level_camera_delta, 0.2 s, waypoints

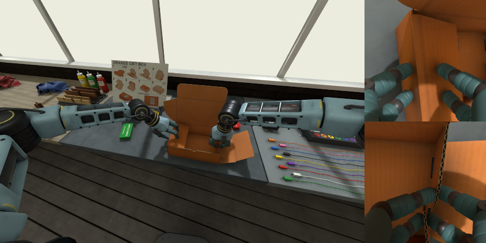R 171 480 359, 3 99 17, 99 -1 -12, 0, tips 19 5 123, 19 19 129, -19 7 128, -19 -7 128. L -48 459 401, 52 84 19, 84 -46 -28, 26, tips 19 20 131, 19 -22 131, -19 -22 131, -19 29 131. Base. Head 6 43. Camera 535, 0 68 73, 100 0 0

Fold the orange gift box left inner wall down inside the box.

R499500500500500500500t500514489i500481493m500488494r500512494 L503519510504498520491t500495500i500505500m500499500r500500499 B500500500
